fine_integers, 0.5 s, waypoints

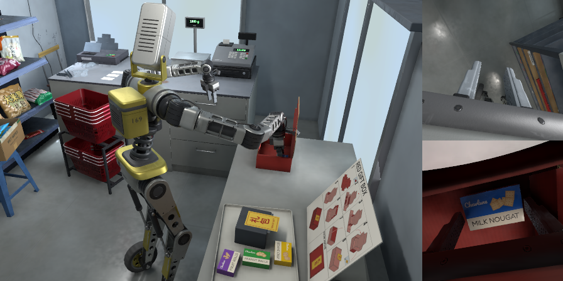R 547 -329 895, 14 -15 -98, -73 -69 0, 93. L 528 230 1002, 20 3 -98, 9 -100 -1, 36. Base. Camera -565 -1323 1801, 50 71 -49, 82 -57 1
54690,-32924,89480,27950,-12052,2953,9320,52842,22960,100226,-30998,-1337,-3226,3621,0,0,0

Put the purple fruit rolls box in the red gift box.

49821,-35135,99104,28497,-13000,2251,9320,52821,22968,100235,-31039,-1376,-3268,3622,12,10,1
